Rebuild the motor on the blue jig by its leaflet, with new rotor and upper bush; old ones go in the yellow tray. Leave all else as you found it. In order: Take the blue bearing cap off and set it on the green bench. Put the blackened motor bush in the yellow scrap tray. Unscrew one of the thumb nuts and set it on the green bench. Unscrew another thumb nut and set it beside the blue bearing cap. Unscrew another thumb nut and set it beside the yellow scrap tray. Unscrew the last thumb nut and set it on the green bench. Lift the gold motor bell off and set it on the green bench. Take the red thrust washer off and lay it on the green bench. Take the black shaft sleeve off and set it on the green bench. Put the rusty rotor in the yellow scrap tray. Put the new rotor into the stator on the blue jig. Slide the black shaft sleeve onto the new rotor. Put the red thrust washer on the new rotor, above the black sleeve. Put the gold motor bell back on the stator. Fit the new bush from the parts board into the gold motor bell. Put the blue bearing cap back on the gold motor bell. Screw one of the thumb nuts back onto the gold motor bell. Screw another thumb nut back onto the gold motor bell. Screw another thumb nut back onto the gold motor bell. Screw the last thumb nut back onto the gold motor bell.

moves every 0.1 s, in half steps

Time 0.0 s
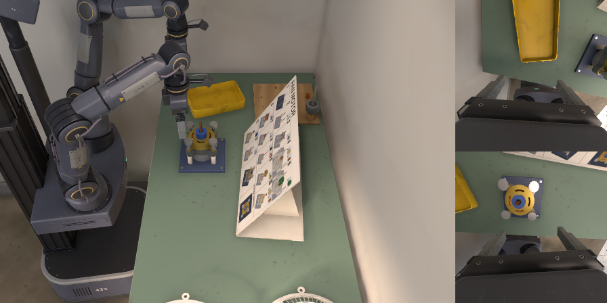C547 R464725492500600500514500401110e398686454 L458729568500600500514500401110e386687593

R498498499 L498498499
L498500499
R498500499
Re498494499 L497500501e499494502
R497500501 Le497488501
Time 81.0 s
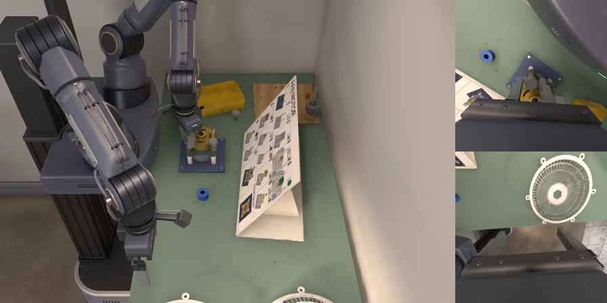C547 R456710371500600500500500400110e415614426 L467745492500600500459500591033e469630547

L498500502500620500500
L498500502500620500500
L498498502500618498500
L500498502500620498500
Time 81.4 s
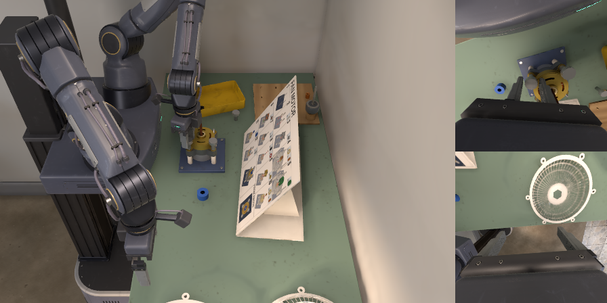C547 R456710371500600500500500400110e415614426 L467745492500600500547500589033e476637552

L498500502500620500500
L498500502500614500467
L500500502500580500500
L497500504500546500500
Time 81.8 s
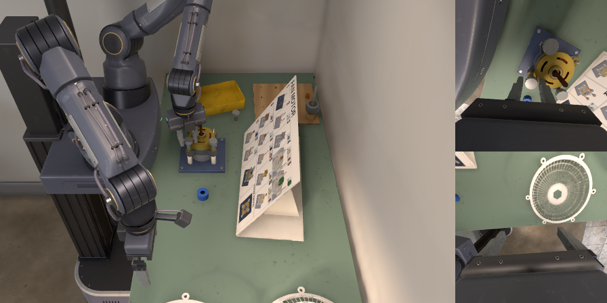C547 R456710371500600500500500400110e415614426 L468745492500600500595500530026e481642555

L498498502
L498498502500504500500
hold
hold
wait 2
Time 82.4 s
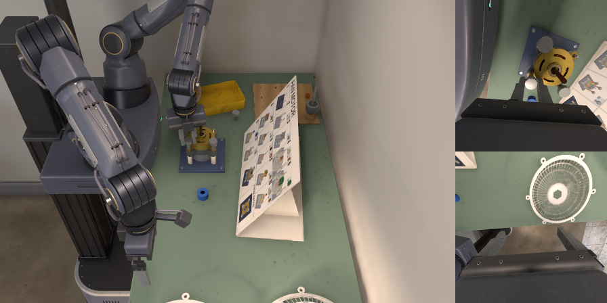C547 R456710371500600500500500400110e415614426 L468745492500600500598499522024e482643555

L498498502498466500500
L498498502498428500500
L498498502500402500500e486480491
L498498502500388502500
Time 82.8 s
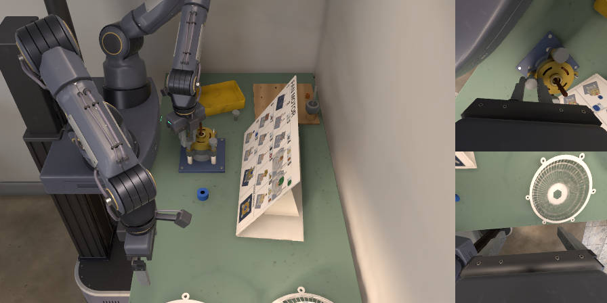C547 R456710371500600500500500400110e415614426 L468745492500600500571500570024e479640554

L498498502498382500500
L498498502500378500500
L498496502500382500500
L498496502498378500500
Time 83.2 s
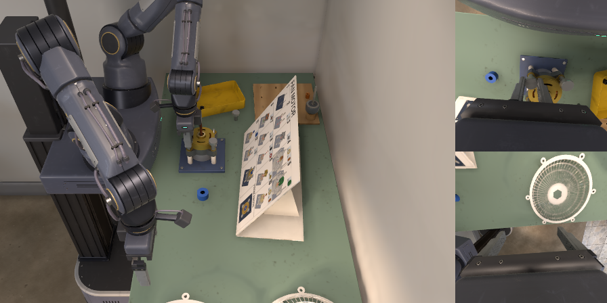C547 R456710371500600500500500400110e415614426 L468745492500600500490500599024e473634549

L498496502498380500500
L498496502500378500500
L498496502500380500500
L498496502498380500500
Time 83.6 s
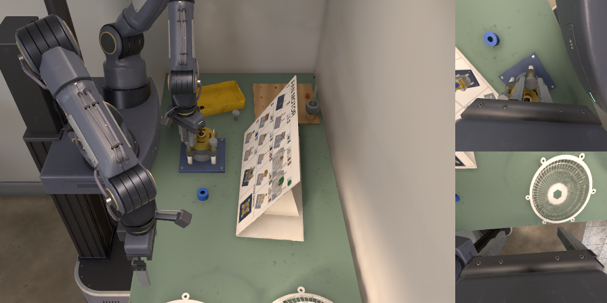C547 R456710371500600500500500400110e415614426 L468745492500600500415500553024e466628544

L498496502500380500500
L498496502500382500500
L498496502500380500500
L498496502500380500500
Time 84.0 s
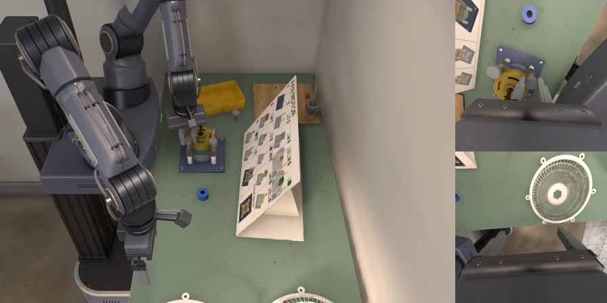C547 R456710371500600500500500400110e415614426 L467745492500600500406500467024e458624538

L498494502500380500500
L498494502500382500500
L498494502500378500500
L498494502500382500500
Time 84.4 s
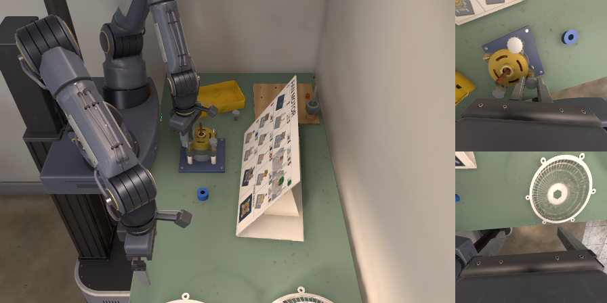C547 R456710371500600500500500400110e415614426 L467745492500600500467500406024e450621532

L498494502500382500500
L498494502500382500500
L498494502500382500500
L498494502500384500500
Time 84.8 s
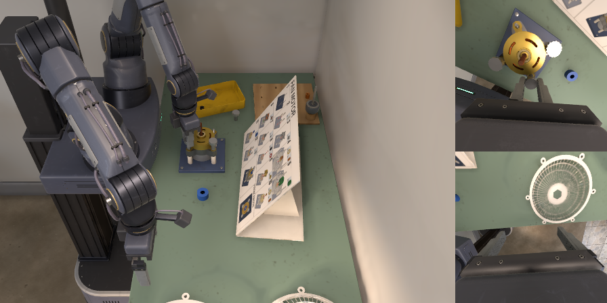C547 R456710371500600500500500400110e415614426 L467745492500600500552500415024e441620525

L498494502500382500500
L498494502500380500500
L498492502500382500500
L498496502500380500500
